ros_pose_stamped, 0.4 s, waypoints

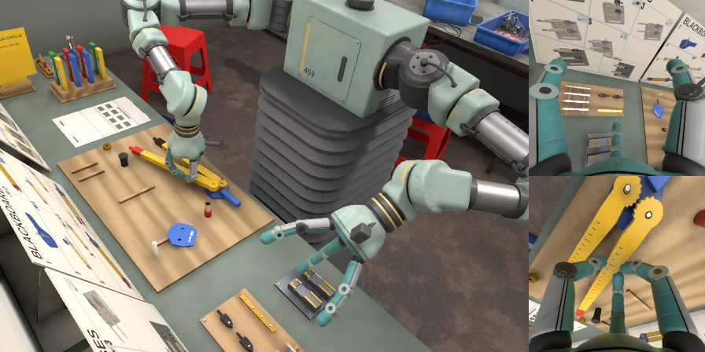R 411 -138 845, -2 -8 -100, 95 31 -4, 17, tips 0 -25 147, 9 9 143, -10 8 143. L 517 340 1038, 78 -25 -57, 32 -63 71, 142, tips 0 82 147, 71 -41 147, -71 -41 147. Base. Camera 855 556 1586, -54 -51 -67, -74 66 10
right_pose: {position: {x: 0.4114, y: -0.1383, z: 0.8450}, orientation: {x: 0.585, y: 0.810, z: -0.037, w: 0.013}}
right_gripper: {position: 0.0175}
right_thumb: {thumb_x: 0.0000, thumb_y: -0.0246, thumb_z: 0.1469}
right_index: {index_x: 0.0089, index_y: 0.0087, index_z: 0.1433}
right_middle: {middle_x: -0.0102, middle_y: 0.0085, middle_z: 0.1435}
left_pose: {position: {x: 0.5174, y: 0.3405, z: 1.0383}, orientation: {x: 0.827, y: 0.320, z: 0.361, w: 0.290}}
left_gripper: {position: 0.1421}
left_thumb: {thumb_x: 0.0000, thumb_y: 0.0820, thumb_z: 0.1466}
left_index: {index_x: 0.0711, index_y: -0.0410, index_z: 0.1465}
left_middle: {middle_x: -0.0711, middle_y: -0.0410, middle_z: 0.1465}
base: {forward: 0.0000, left: 0.0000, turn_left: 0.000}

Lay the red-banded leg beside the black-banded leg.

right_pose: {position: {x: 0.4125, y: -0.1392, z: 0.8336}, orientation: {x: 0.585, y: 0.810, z: -0.038, w: 0.014}}
right_gripper: {position: 0.0013}
right_thumb: {thumb_x: 0.0000, thumb_y: -0.0065, thumb_z: 0.1388}
right_index: {index_x: 0.0129, index_y: -0.0014, index_z: 0.1424}
right_middle: {middle_x: -0.0134, middle_y: -0.0025, middle_z: 0.1417}
left_pose: {position: {x: 0.5176, y: 0.3403, z: 1.0392}, orientation: {x: 0.827, y: 0.320, z: 0.361, w: 0.290}}
base: {forward: -0.0003, left: -0.0001, turn_left: 0.000}
